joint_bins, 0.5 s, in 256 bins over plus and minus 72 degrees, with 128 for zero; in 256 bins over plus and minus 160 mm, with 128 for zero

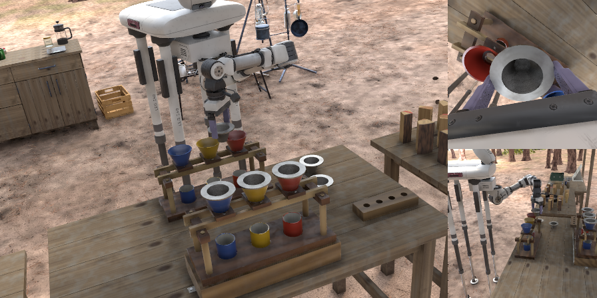R joints -32 109 75 114 -113 -94 -118, 606 -203 307, 1 0 -100, 54 -84 1, 94. Torso joints 660. Base. Camera 1988 -958 1010, -79 43 -45, 53 84 -12

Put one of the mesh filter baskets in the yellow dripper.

136 124 128 142 131 131 107 213 128 128 128 128
